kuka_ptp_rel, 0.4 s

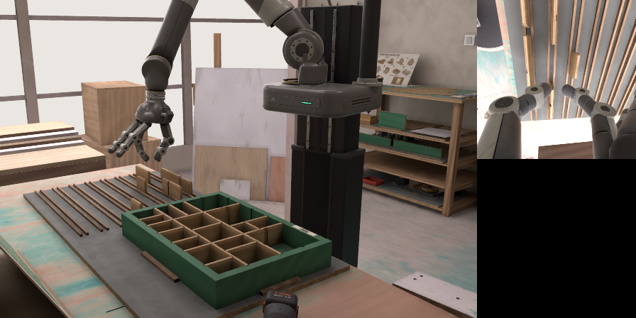R joints 58 36 11 121 -12 21 -38, 392 -345 124, 12 -2 -99, 97 -20 12, 17, tips 0 -21 175, 30 124 157, 0 19 178, -30 125 157. Torso joints 867. Base. Camera 1335 906 502, -71 -66 -25, -68 73 0

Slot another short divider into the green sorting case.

PTP_REL {A1 4.96, A2 4.64, A3 0.10, A4 -6.89, A5 -0.69, A6 3.53, A7 -6.23}
